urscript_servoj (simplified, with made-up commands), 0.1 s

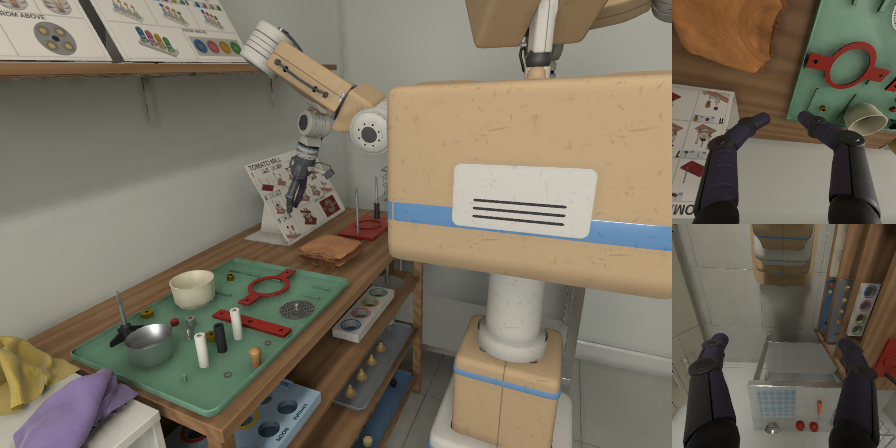R joints 141 -10 -100 90 -68 49 106, 284 14 328, 0 0 -100, 0 100 0, 126, tips 0 -74 146, 0 74 147. L joints 13 126 -34 129 -66 1 130, 164 604 189, -7 33 -94, -98 -22 -1, 32, tips 0 24 146, 0 -24 146. Torso joints 542. Base. Camera -769 -48 518, 83 46 -33, 47 -88 -5
right: servoj([2.4599, -0.1814, -1.7505, 1.5659, -1.1805, 0.8596, 1.8446])
right: rq_move(0)
right: set_thumb([0.000, -0.074, 0.146])
right: set_index([0.000, 0.074, 0.147])
left: servoj([0.2249, 2.1936, -0.5929, 2.2465, -1.1597, 0.0139, 2.2725])
left: rq_move(191)
left: set_thumb([0.000, 0.024, 0.146])
left: set_index([0.000, -0.024, 0.146])
set_torso([0.542])
set_base([0.000, 0.000, 0.0000])

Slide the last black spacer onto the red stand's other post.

right: servoj([2.4616, -0.1829, -1.7501, 1.5646, -1.1811, 0.8604, 1.8446])
left: servoj([0.3017, 2.2236, -0.7719, 2.3136, -1.1530, -0.0097, 2.4955])
set_base([0.000, 0.000, 0.0001])
